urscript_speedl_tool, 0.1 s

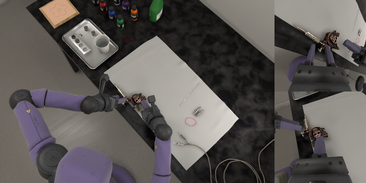R 34 978 294, -37 53 76, 90 -1 44, 0. L -68 990 318, 59 72 37, 79 -43 -43, 28. Camera 1034, 1 94 33, 100 -1 0

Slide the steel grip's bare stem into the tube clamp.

speedl(in_tool([0.000, 0.000, 0.000, 0.00, 0.00, 0.00]), a=5) # right
rq_move(254) # right
speedl(in_tool([0.013, 0.002, 0.007, 0.48, -0.03, -0.56]), a=5) # left
rq_move(151) # left
